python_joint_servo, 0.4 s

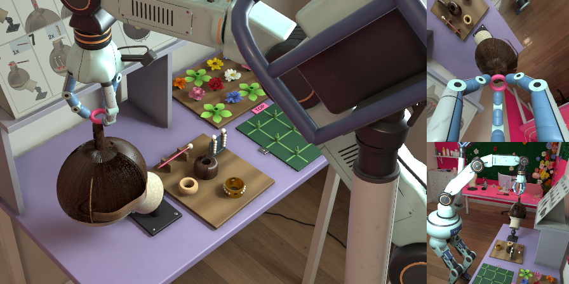R joints -33 29 52 -5 90 -85, 490 301 387, 0 0 -100, -47 88 0, 31, tips 0 -23 146, 21 12 146, -21 12 146. Torso joints 206. Base. Camera -351 687 1158, 58 -45 -68, -57 -82 5
arm.servo_j([-0.576, 0.515, 0.903, -0.096, 1.574, -1.492])
arm.gripper.move(0.031)
arm.move_thumb(0.000, -0.023, 0.146)
arm.move_index(0.021, 0.012, 0.146)
arm.move_middle(-0.021, 0.012, 0.146)
torso.move(0.206)
base.move(0.000, 0.000, 0.000)

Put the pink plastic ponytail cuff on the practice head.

arm.servo_j([-0.571, 0.546, 0.862, -0.094, 1.583, -1.498])
arm.gripper.move(0.016)
arm.move_thumb(0.000, -0.018, 0.145)
arm.move_index(0.016, 0.008, 0.144)
arm.move_middle(-0.016, 0.009, 0.144)
